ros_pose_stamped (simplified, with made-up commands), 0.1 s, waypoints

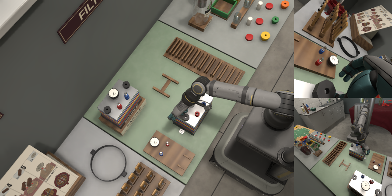R 437 293 928, 0 0 -100, 46 89 0, 33, tips 9 21 103, 18 67 105, 4 67 105. Base. Camera 220 682 2215, 28 -28 -92, -83 -56 -8
pose: {position: {x: 0.4369, y: 0.2934, z: 0.9277}, orientation: {x: 0.238, y: 0.971, z: -0.002, w: 0.000}}
gripper: {position: 0.0327}
thumb: {thumb_x: 0.0088, thumb_y: 0.0214, thumb_z: 0.1032}
index: {index_x: 0.0180, index_y: 0.0668, index_z: 0.1053}
middle: {middle_x: 0.0037, middle_y: 0.0667, middle_z: 0.1048}
base: {forward: 0.0000, left: 0.0000, turn_left: 0.000}

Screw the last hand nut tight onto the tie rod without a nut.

pose: {position: {x: 0.4137, y: 0.2850, z: 0.9277}, orientation: {x: 0.236, y: 0.972, z: -0.001, w: 0.000}}
gripper: {position: 0.0438}
thumb: {thumb_x: 0.0098, thumb_y: 0.0094, thumb_z: 0.1042}
index: {index_x: 0.0186, index_y: 0.0668, index_z: 0.1053}
middle: {middle_x: 0.0028, middle_y: 0.0662, middle_z: 0.1048}
base: {forward: -0.0002, left: 0.0000, turn_left: 0.000}
